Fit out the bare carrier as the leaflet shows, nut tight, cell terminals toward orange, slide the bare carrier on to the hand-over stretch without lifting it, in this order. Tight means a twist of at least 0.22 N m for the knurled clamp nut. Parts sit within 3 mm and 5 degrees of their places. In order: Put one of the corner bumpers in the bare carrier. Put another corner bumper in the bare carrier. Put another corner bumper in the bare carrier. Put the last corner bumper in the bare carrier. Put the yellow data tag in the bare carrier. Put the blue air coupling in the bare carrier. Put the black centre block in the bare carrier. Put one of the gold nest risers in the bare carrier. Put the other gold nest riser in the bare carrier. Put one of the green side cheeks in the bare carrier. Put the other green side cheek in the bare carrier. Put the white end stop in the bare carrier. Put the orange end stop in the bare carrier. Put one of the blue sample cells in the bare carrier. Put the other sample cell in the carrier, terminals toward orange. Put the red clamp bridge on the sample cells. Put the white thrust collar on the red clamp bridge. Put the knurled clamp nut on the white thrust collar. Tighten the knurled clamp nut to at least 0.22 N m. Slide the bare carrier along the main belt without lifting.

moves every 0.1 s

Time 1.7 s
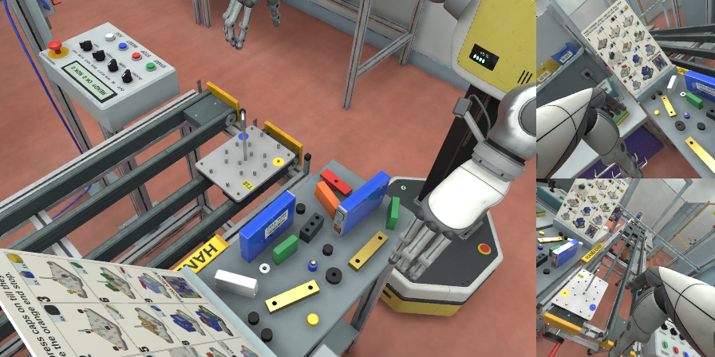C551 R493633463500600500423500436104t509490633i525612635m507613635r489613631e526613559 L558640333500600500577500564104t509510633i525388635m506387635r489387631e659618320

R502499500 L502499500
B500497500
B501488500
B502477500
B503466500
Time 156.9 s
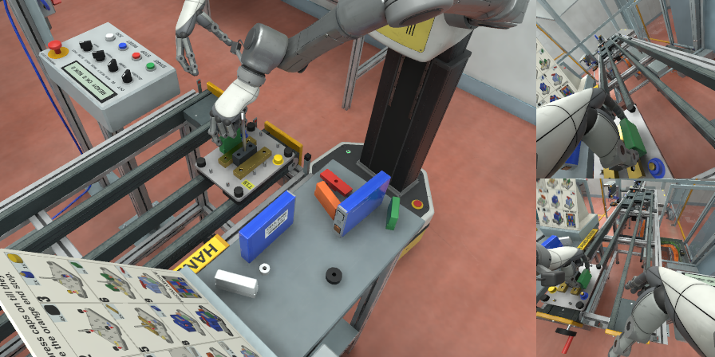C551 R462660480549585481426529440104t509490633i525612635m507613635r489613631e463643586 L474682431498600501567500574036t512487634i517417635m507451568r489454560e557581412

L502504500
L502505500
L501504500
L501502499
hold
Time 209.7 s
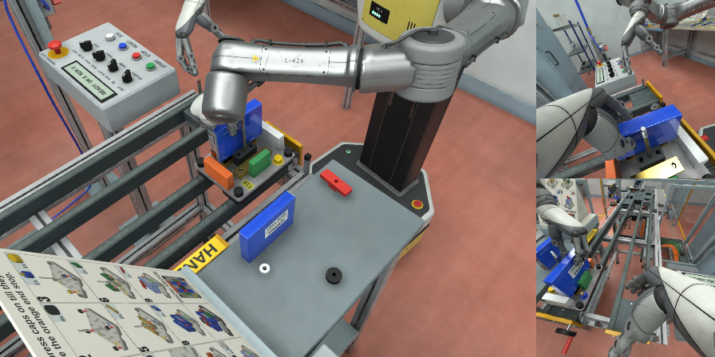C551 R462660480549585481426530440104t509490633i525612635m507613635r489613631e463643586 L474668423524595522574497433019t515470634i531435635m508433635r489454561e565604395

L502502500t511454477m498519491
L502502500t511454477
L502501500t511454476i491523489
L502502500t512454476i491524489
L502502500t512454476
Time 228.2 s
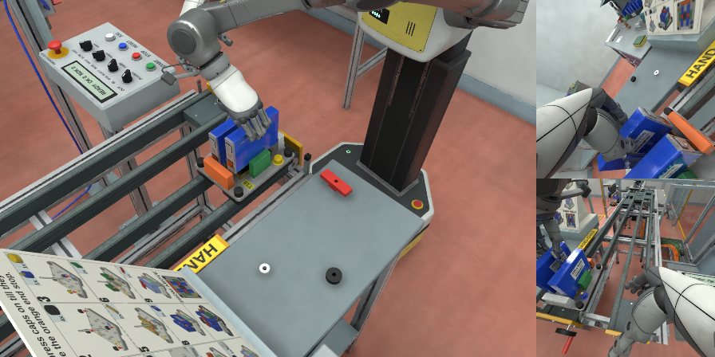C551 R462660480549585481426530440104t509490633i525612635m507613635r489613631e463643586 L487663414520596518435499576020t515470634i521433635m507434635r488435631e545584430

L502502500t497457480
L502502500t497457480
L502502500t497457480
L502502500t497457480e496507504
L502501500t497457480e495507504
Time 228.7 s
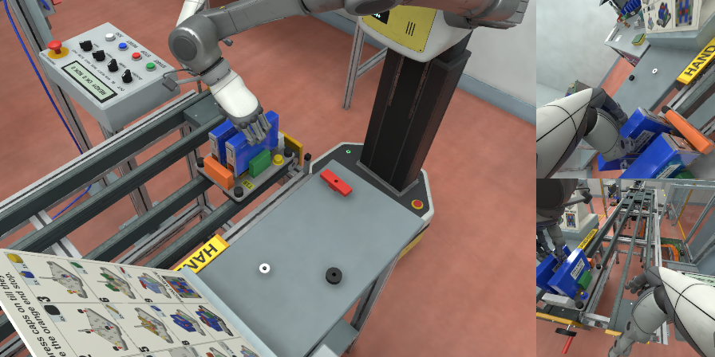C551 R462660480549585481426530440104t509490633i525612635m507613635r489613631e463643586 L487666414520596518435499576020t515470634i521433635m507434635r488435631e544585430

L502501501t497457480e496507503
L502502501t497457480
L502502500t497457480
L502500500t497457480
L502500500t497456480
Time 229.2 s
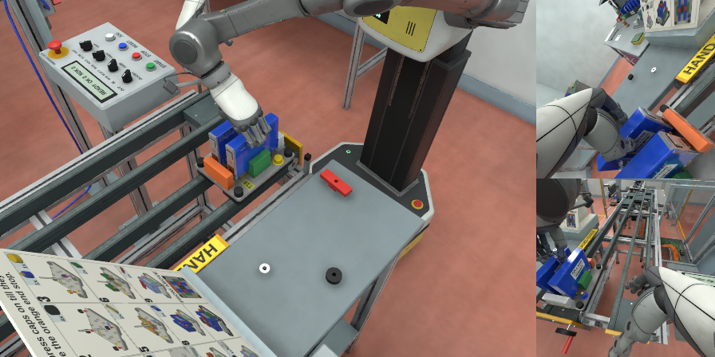C551 R462660480549585481426529440104t509490633i525612635m507613635r489613631e463643586 L487668415519596518435499576020t515470634i521433635m507434635r488435631e544586430

Lt497456480
Lt497456479
Lt498458482i501524490
L502501500t497479494i501512496m499508497r500502500
L501500500t500501500i499500500m499500500r500499500
L501499501i496499500m500499500
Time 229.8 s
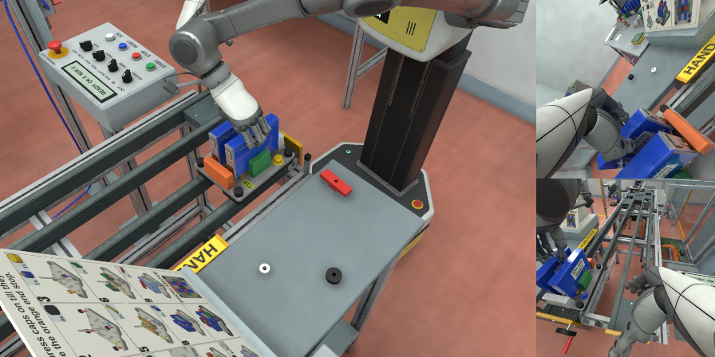C551 R462660480549585481426529440104t509490633i525612635m507613635r489613631e463643586 L487668414519596518434499576022t515472634i523433635m507434635r488435631e543587430

Li498499500
Lt500499500i499499500m501499500r500499500
Lt500500499i499498500m500499500r500498500
L502494500t499504500i499494500m500494500r500494500
L502487500499500500500i501492500m500492500r500491500
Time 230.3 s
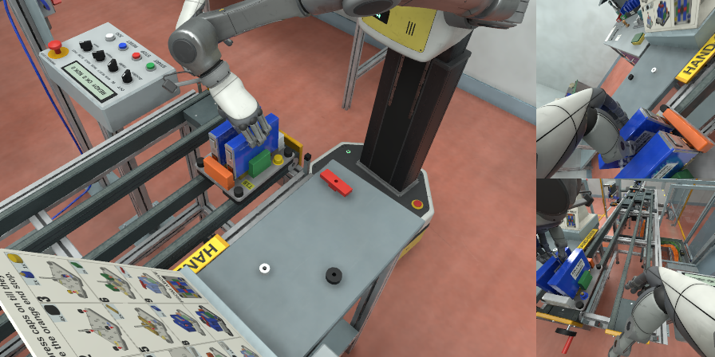C551 R462660480549585481426529440104t509490633i525612635m507613635r489613631e463643586 L486667415520596519435499576029t515474634i521428635m507429635r488430631e544586430

L503476500t500503500i501495500m500494500r500493500
L505466500t500501500i501499500
L517467499i501501500m499500500
L535476497499500500500t500500501i503501500r501500500e523466488
L545489494t500499500e528467483
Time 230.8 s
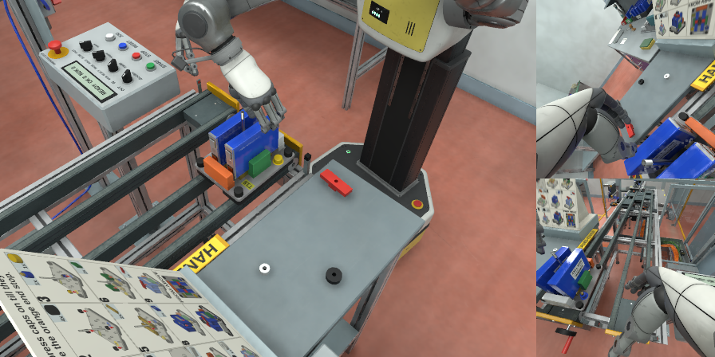C551 R462660480549585481426530440104t509490633i525612635m507613635r489613631e463643586 L496653414519597516435500576034t514475634i524425635m506425635r489425631e551573427

L545501493500500501500e526476482
L538509494
L529511496
L520508497
L515505498
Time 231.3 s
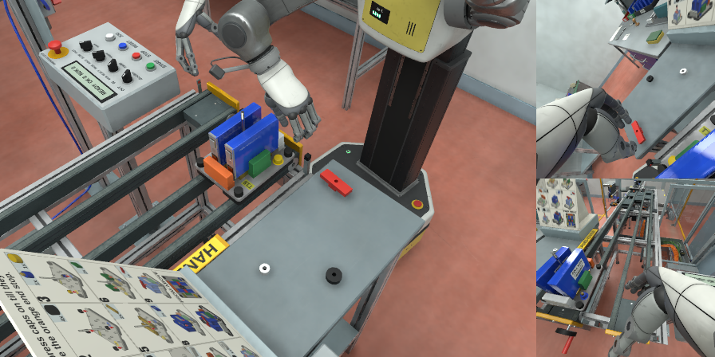C551 R462660480549585481426530440104t509490633i525612635m507613635r489613631e463643586 L511658411518597517435499576032t515474634i525425635m506425635r489425631e562564420

L510502499499500500500
hold
L502500500
hold
hold
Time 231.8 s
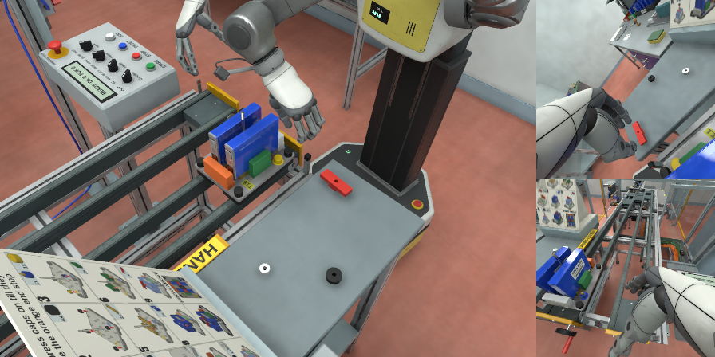C551 R462660480549585481426529440104t509490633i525612635m507613635r489613631e463643586 L513658411518597516435500576032t515474634i525425635m506425635r489425631e563563419

hold
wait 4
Lt499504502i499493502m500506497r500502499
Lt497516503i497481503m499519484r499516491
Lt496528501i496472501m500525465r499531471
Lt495530497i494471497m501520455r500528454
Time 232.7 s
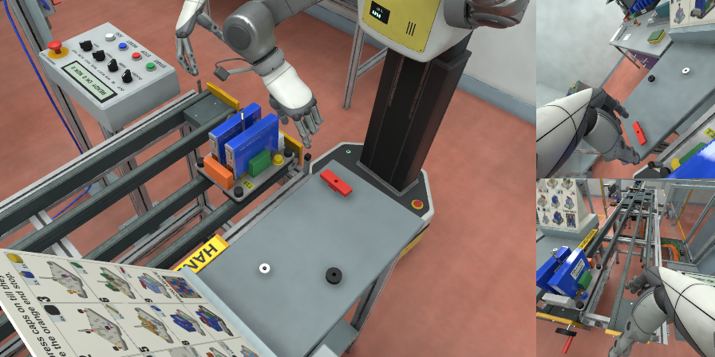C551 R462660480549585481426529440104t509490633i525612635m507613635r489613631e463643586 L513658411518597516435500576053t511494636i522402638m505448609r488450612e563563419

Lt497521496i494481496m501510467r501515453
Lm501503483r501503474
Lm500501493r501500491
Lt500502500m500499495r500499495
Lt500500501i500502501
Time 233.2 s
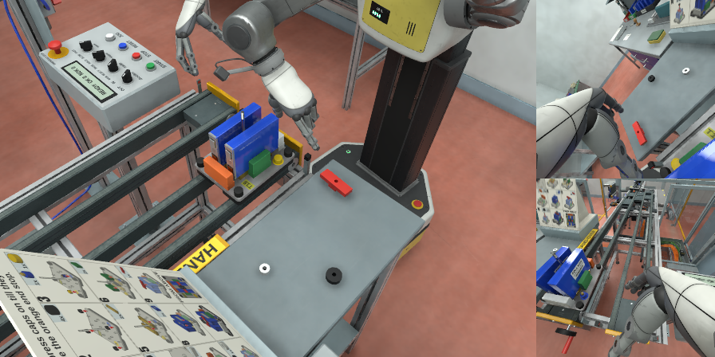C551 R462660480549585481426529440104t509490633i525612635m507613635r489613631e463643586 L513658411518597516435500576073t509510633i517388634m506453581r489457573e563563419

L504503499t501493501i500508501
L508507499t501491502i500510502m500500499
L514513498t500477503i500522503m500500497r500500497
L520519497t500500499i499495498m500501500r501500500
L525525496t500502499i500490497m500500501r500500501
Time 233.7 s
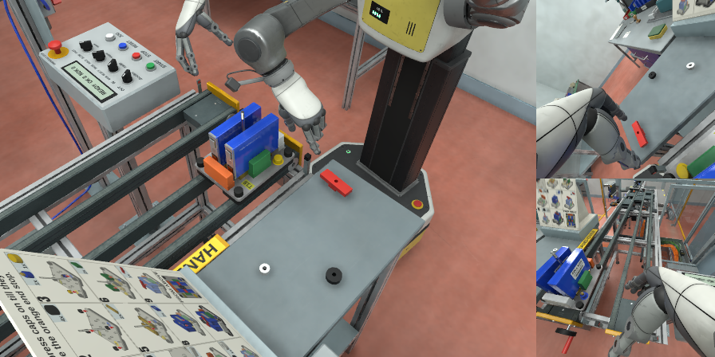C551 R462660480549585481426529440104t509490633i525612635m507613635r489613631e463643586 L519666410518597516435500576050t511497635i516406638m506453579r490457570e565564416

L528528496t499508498
L530530496
L530531496499500501500e502508490
L528530496e501508491
L525527497t500486501i500505501m500500499r500500499e501510491
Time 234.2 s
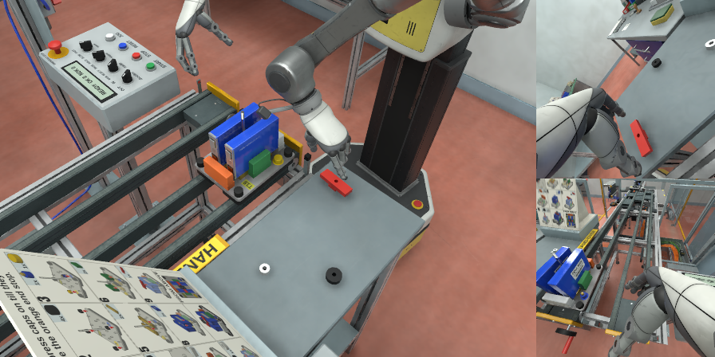C551 R462660480549585481426529440104t509490633i525612635m507613635r489613631e463643586 L534682407518597515435500576059t510501634i517400637m506453580r489457572e567567410

L521523498t501469500i500523502m500500496r500500497
L516519498t500503500i500492498m500501500r501500500
L509514499i499488497m500500501r500500501
L505511500
L502506500
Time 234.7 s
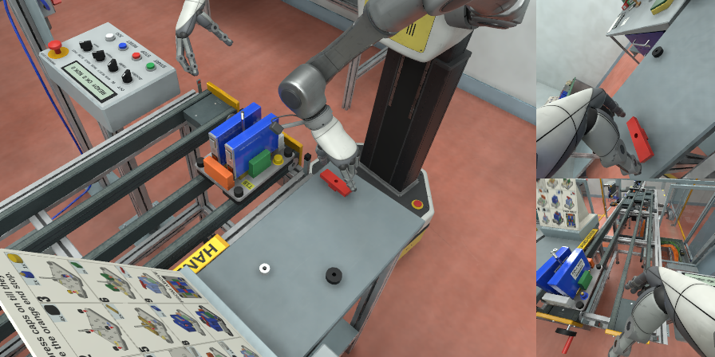C551 R462660480549585481426529440104t509490633i525612635m507613635r489613631e463643586 L539691407518597515435500576058t510501634i516400637m507453580r489457571e567572407

Lt500502499
Li500495498
Lt500487501i500505501m500500499r500500499
Lt501468500i501525501m500500497r500500497
Lt500502500i500490498m500500501r501500500
L501504500500501501500i500486497r500500501
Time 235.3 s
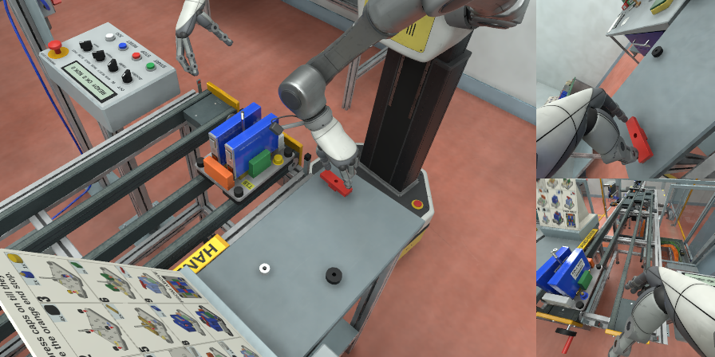C551 R462660480549585481426529440104t509490633i525612635m507613635r489613631e463643586 L539691407518597515435500576033t513483635i517413639m507453578r489456570e567572407

L501510500t498515499i500487497m500500502
L502512500t499507499i500496498
L501511500t500503499i500494498
L501508500i500492497
L502507500i500493498
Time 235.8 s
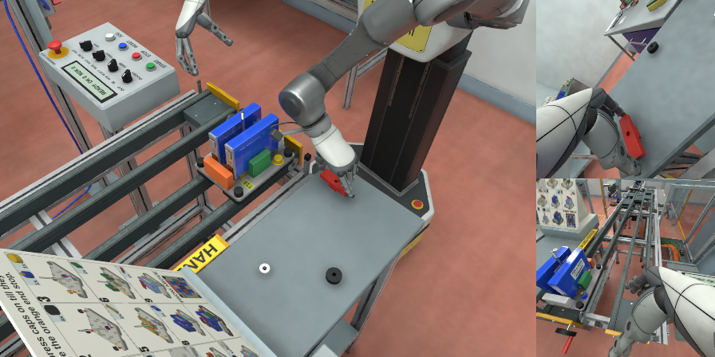C551 R462660480549585481426529440104t509490633i525612635m507613635r489613631e463643586 L539697407517597515436500576059t510501634i516399637m507453580r489456571e565576407

L502504500
hold
Lt501498500i500494498
Lt501494500i500496498
Lt501494500i500497498
Lt501494500
